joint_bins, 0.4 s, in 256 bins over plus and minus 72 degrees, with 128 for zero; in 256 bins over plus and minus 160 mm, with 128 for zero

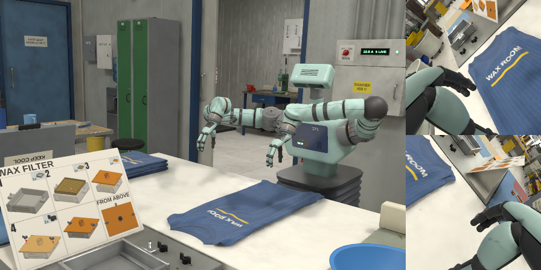R joints 75 75 -40 114 98 -101 80, 552 -253 1003, 0 -5 -100, 100 7 0, 68, tips 12 -1 104, 18 79 105, 3 79 105. L joints 120 58 -90 114 -133 89 -115, 531 84 1004, 0 -2 -100, -100 -7 0, 68, tips 12 1 105, 18 -80 106, 3 -80 105. Torso joints 175. Base. Camera 1780 897 1386, -71 -68 -19, -70 72 3

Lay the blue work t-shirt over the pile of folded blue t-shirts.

130 111 118 129 114 127 147 227 128 127 128 128 129 128 128 129 128 117 133 126 130 121 117 132 227 128 129 128 128 127 128 128 127 128 128 128 128 128
